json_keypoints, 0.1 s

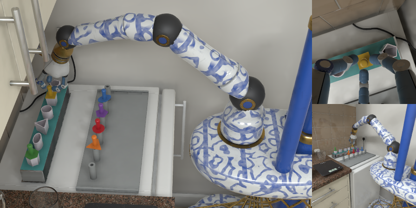R 730 -115 996, 41 -14 -90, -71 -67 -21, 24, tips 0 -20 146, 17 10 146, -18 10 146. Base. Camera 278 1158 2091, 4 -74 -68, -100 -6 0
{"arm": {"points": [681.6, -98.2, 1104.8, 745.9, -100.0, 1001.1, 714.8, -129.7, 991.7], "thumb": [0.0, -20.0, 146.2], "index": [17.4, 9.6, 146.4], "middle": [-17.5, 9.9, 145.7]}, "base": [0.0, 0.0, 0.000]}

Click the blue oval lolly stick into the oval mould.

{"arm": {"points": [651.7, -94.9, 1132.0, 717.5, -100.2, 1029.2, 683.4, -129.7, 1019.2], "thumb": [0.0, -21.3, 146.2], "index": [17.8, 10.3, 146.4], "middle": [-18.4, 10.2, 146.7]}, "base": [0.0, -0.1, 0.000]}
